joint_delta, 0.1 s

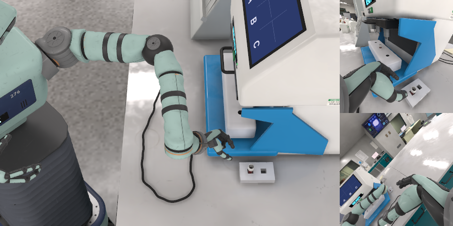R joints 71 78 -13 126 -92 60 -83, 422 -94 398, -13 98 -13, 94 8 -34, 81, tips 13 -10 103, 18 89 104, 3 90 105. L joints 100 60 -94 80 -164 121 -39, 648 389 115, 64 31 -70, 54 -83 12, 19, tips 13 -17 104, 13 -62 106, 5 -36 63. Torso joints 190. Camera 1123 -269 1364, -45 40 -80, 70 72 -3

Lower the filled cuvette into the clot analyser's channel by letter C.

R502501502500502501500500 L497453434439498470531500t501500500i500500500m500500500 T499
